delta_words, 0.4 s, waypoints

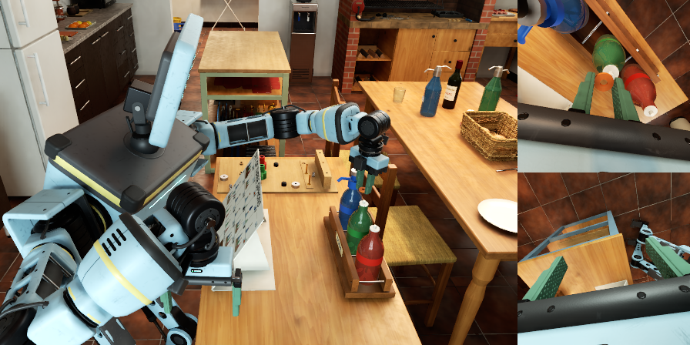R -91 582 522, 0 100 -1, -100 0 3, 110. L 334 677 1080, 0 100 0, 56 0 -83, 25. Base. Camera 941, 1 50 86, 100 -2 0

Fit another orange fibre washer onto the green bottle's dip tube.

R right 0 L right 6 down 24 near 11 cw 1 close 25 B500500500
